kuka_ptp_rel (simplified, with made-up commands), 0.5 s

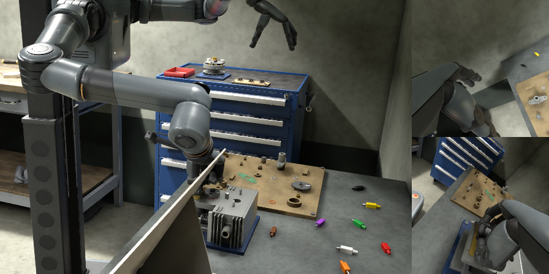R joints -1 74 -3 85 113 -77 -80, 446 -486 76, -1 5 -100, 34 94 4, 0, tips 16 35 107, 25 57 109, 6 44 72, -13 40 64. L joints 80 39 -57 104 55 -95 73, 606 -12 363, 0 0 -100, -100 0 0, 96, tips 17 13 122, 29 -106 123, 6 -107 125, -18 -107 121. Torso joints 745. Base. Camera 523 -1417 522, -7 95 -32, 99 9 4

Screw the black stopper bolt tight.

R: PTP_REL {A1 -22.40, A2 6.10, A3 9.23, A4 16.81, A5 -8.84, A6 31.94, A7 37.70}
R: SET_thumb({thumb_x -1.5, thumb_y -5.0, thumb_z 1.6})
R: SET_index({index_x 1.0, index_y 5.5, index_z 2.9})
R: SET_middle({middle_x 0.0, middle_y 0.1, middle_z -1.0})
R: SET_ring({ring_x -0.1, ring_y 0.1, ring_z -1.0})
L: PTP_REL {A1 0.07, A2 -0.18, A3 -0.11, A4 -0.33, A5 -0.03, A6 0.10, A7 -0.09}
